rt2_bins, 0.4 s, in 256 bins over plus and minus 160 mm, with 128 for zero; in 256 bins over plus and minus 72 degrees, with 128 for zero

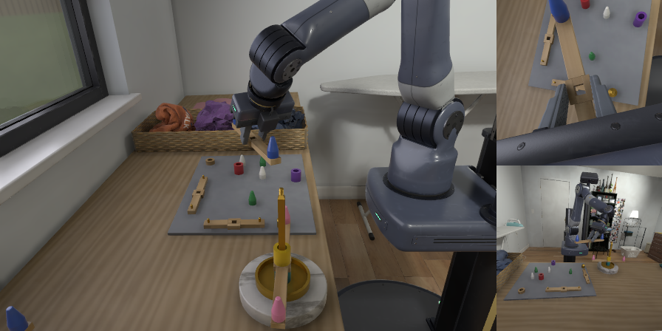R 464 98 261, 23 -53 -82, -91 -41 1, 31. Camera 422 775 524, 8 -89 -44, -100 -6 -5

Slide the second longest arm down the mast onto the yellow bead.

0 124 182 140 128 128 158 208
